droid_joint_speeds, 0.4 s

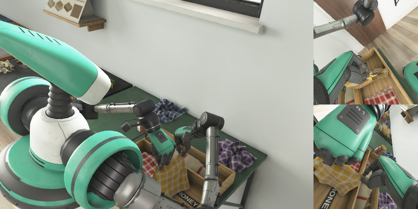R joints 45 41 -27 110 85 -92 -41, 445 -134 161, 0 -1 -100, 6 100 0, 0, tips 15 37 124, 17 51 125, 6 45 63, -10 43 56, -22 42 51. L joints 65 15 -65 114 67 -78 -3, 327 -134 162, -1 -1 -100, 0 100 -1, 0, tips 7 -41 123, 17 -50 125, 7 -45 63, -10 -43 56, -22 -41 51. Torso joints 237. Base. Camera -248 -639 888, 62 58 -52, 70 -71 5

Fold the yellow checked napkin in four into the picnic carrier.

[-0.02, -0.23, -0.25, -0.04, -0.28, 0.17, 0.09, 1.00, 0.000, 0.000, 0.000, 0.000, 0.000, 0.000, 0.000, 0.000, 0.000, 0.000, 0.000, 0.000, 0.000, 0.000, 0.000, -0.22, 0.42, 0.03, 0.25, 0.02, 0.12, -0.20, 1.00, 0.000, 0.000, 0.000, 0.000, 0.000, 0.000, 0.000, 0.000, 0.000, 0.000, 0.000, 0.000, 0.000, 0.000, 0.000, 0.000, 0.000, 0.000, 0.000]
